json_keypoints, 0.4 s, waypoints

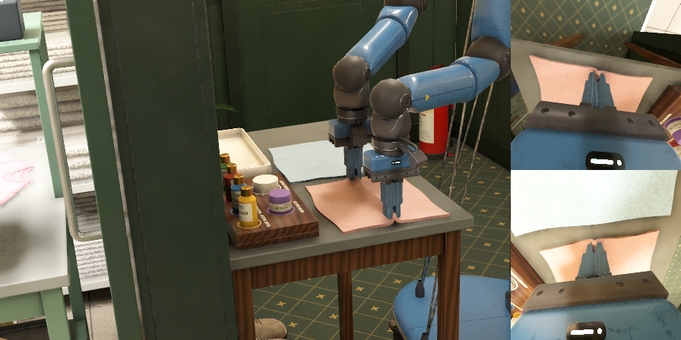R 418 217 25, 1 0 -100, -99 -11 -1, 4. L 393 432 25, 0 0 -100, 99 12 0, 5. Base. Camera 764 1792 649, -8 -93 -35, -99 11 -7
{"right": {"points": [417.1, 216.5, 145.1, 430.2, 218.1, 25.2, 406.0, 215.3, 25.0]}, "left": {"points": [392.8, 432.0, 144.7, 405.6, 433.6, 24.8, 381.1, 430.7, 24.7]}, "base": [0.0, 0.0, 0.000]}

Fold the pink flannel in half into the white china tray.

{"right": {"points": [419.0, 216.1, 228.4, 429.3, 216.7, 108.4, 409.4, 214.3, 108.4]}, "left": {"points": [394.9, 430.3, 228.3, 406.5, 431.8, 108.3, 382.5, 429.2, 108.4]}, "base": [0.0, -0.5, 0.000]}
